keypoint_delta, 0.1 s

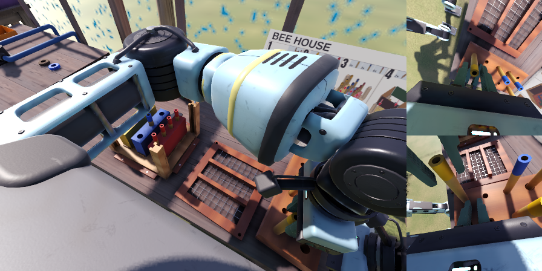R 197 425 87, -64 63 44, 57 -1 82, 14. L 163 345 83, 0 100 1, 34 -1 94, 29. Base. Head 29 52. Camera 483, 0 78 62, 100 0 0

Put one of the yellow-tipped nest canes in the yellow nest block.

R501512501503507495503508495 L501502501500500500500500500 B500500500
